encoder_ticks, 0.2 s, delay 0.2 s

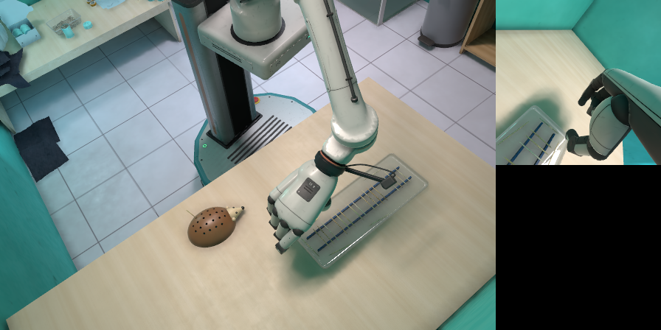R joints 28 40 91 -76 59 86, 575 -442 76, -13 -13 -98, -1 -99 13, 38, tips 21 25 168, 21 108 169, 9 62 105, -14 57 94, -30 55 85. Torso joints 520. Base. Camera 821 -728 954, -44 34 -83, 73 68 -11
2363,2502,3081,1185,2718,3025,38,21,25,168,21,108,169,9,62,105,-14,57,94,-30,55,85,520,0,0,2048

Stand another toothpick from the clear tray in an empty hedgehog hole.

2336,2527,3096,1140,2656,3205,38,21,25,168,22,108,169,9,62,105,-14,57,93,-30,55,85,521,0,0,2048
